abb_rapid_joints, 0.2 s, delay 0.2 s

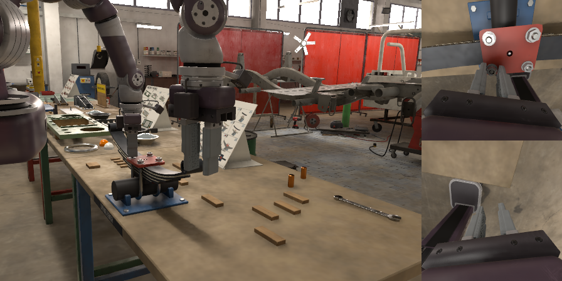R joints 22 6 35 112 1 27 136, 343 -302 270, 1 1 -100, 35 -94 0, 28. L joints 15 31 44 80 0 25 150, 438 289 153, 0 0 -100, -26 -97 0, 23. Torso joints 861. Base. Camera 60 -788 425, 51 83 -20, 85 -52 2
T_ROB_R: MoveAbsJ [22.4,6.3,34.6,112.1,1.3,26.5,135.9], vmax, fine, tool0;
T_ROB_R: g_MoveTo 28.2;
T_ROB_L: MoveAbsJ [15.0,31.2,43.8,79.9,0.4,25.2,149.5], vmax, fine, tool0;
T_ROB_L: g_MoveTo 23.2;
Set_torso [861.2];
Set_base [0.0,0.0,0.0];

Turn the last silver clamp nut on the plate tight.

T_ROB_L: MoveAbsJ [15.1,31.3,43.8,79.9,0.4,25.3,147.3], vmax, fine, tool0;
T_ROB_L: g_MoveTo 0.2;
Set_base [-0.1,0.0,0.0];
